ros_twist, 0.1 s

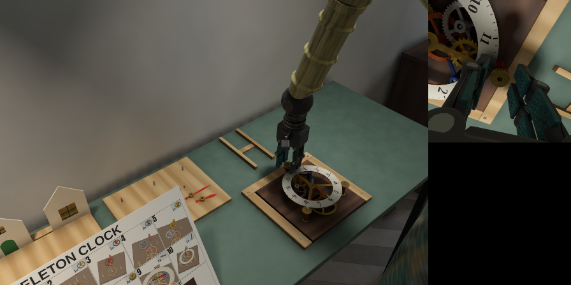R 702 -292 86, 0 1 -100, 97 23 0, 36. Base. Camera 79 381 918, 65 -41 -64, -56 -83 -3

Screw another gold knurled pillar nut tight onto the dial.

twist: {linear: {x: -0.003, y: 0.002, z: 0.005}, angular: {x: 0.01, y: 0.00, z: 1.51}}
gripper: {position: 0.036}
cmd_vel: {linear: {x: 0.000, y: 0.000}, angular: {z: 0.00}}
